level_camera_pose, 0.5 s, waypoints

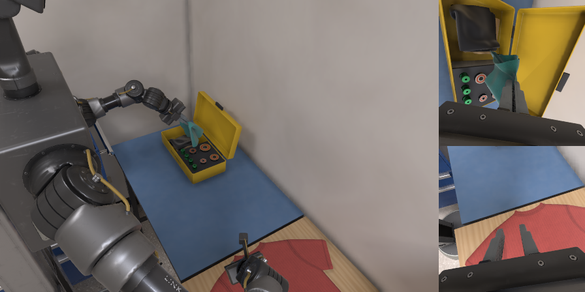R 90 916 518, -9 79 61, 92 -17 36, 30. L -124 862 1178, 60 75 29, 67 -67 33, 2. Base. Camera 1072, 2 65 76, 100 -3 0
R523729379491579561592483536030 L469715545560575529567433533002 B500500500

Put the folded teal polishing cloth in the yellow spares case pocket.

R523729380 L472724571555576533565435539000
